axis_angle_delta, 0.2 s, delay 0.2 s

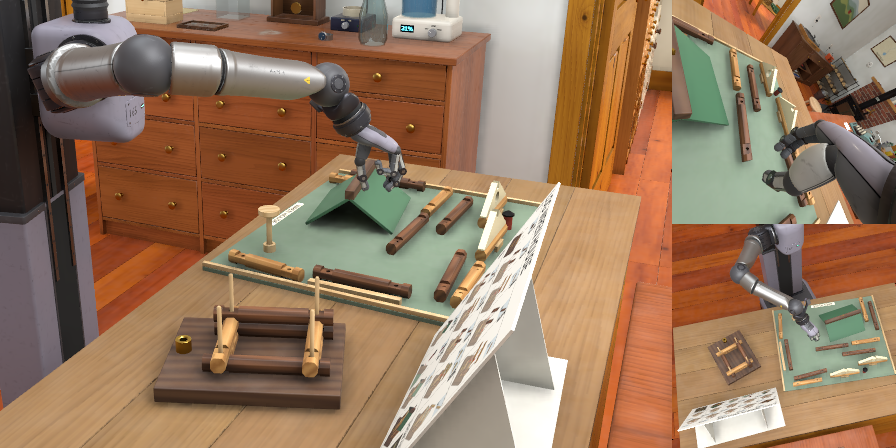R 600 -118 143, -3 -1 -100, 92 38 -3, 27, tips 12 20 105, 20 59 106, 5 59 105, -8 34 55. Base. Camera 761 -1505 643, -15 91 -38, 99 17 2

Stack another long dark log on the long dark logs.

position: 5.1 8.6 -3.8; rotation: -0.01 -0.04 -1.00 32.5; gripper: 2.6; thumb: 0.0 0.0 0.0; index: 0.0 -0.1 0.0; middle: 0.0 0.0 0.0; ring: 0.0 0.0 0.0
base: 0.0 0.0 0.0
